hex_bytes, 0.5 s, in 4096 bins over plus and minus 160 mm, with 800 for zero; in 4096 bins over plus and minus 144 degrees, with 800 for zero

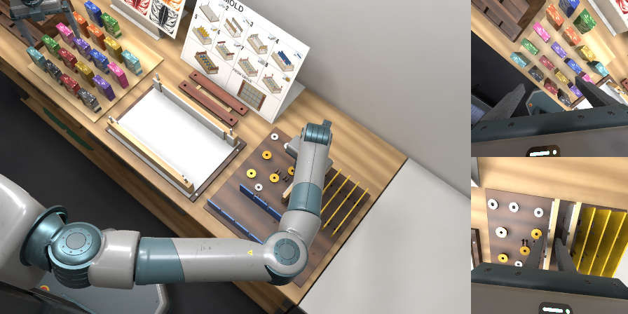R 211 1321 531, 0 100 0, 76 0 -65, 30. L -557 1156 923, 0 100 -1, 98 0 21, 128. Camera 1379, 0 91 41, 100 0 0

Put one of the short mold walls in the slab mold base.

8077FD7BA800800800FFF800800800800800800000
